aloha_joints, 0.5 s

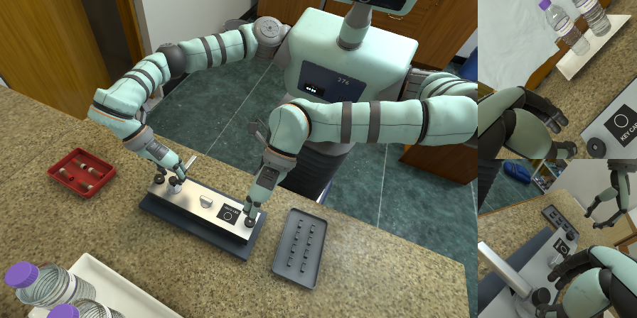R joints 86 58 -46 67 147 -108 -32, 620 -216 123, 0 0 -100, -11 99 0, 29, tips 13 19 104, 20 61 106, 5 60 105. L joints 132 40 -101 96 101 -82 117, 596 1 155, 1 0 -100, -100 -10 -1, 20, tips 12 -23 105, 20 -56 106, 5 -56 106. Torso joints 118. Base. Camera 852 72 646, -56 -27 -79, -52 85 8
[2.310, 0.703, -1.768, 1.677, 1.761, -1.428, 2.050, 0.25, 0.012, -0.023, 0.105, 0.020, -0.056, 0.106, 0.005, -0.056, 0.106, 1.501, 1.004, -0.810, 1.174, 2.569, -1.886, -0.565, 0.36, 0.013, 0.019, 0.104, 0.020, 0.061, 0.106, 0.005, 0.060, 0.105, 0.118, 0.000, 0.000, 0.000]

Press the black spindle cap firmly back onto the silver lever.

[2.309, 0.704, -1.768, 1.676, 1.760, -1.427, 2.049, 0.25, 0.012, -0.023, 0.105, 0.020, -0.056, 0.106, 0.005, -0.056, 0.106, 1.534, 1.190, -0.791, 1.181, 2.789, -2.082, -0.518, 0.56, 0.013, 0.010, 0.104, 0.020, 0.068, 0.105, 0.005, 0.068, 0.105, 0.118, 0.000, 0.000, 0.000]
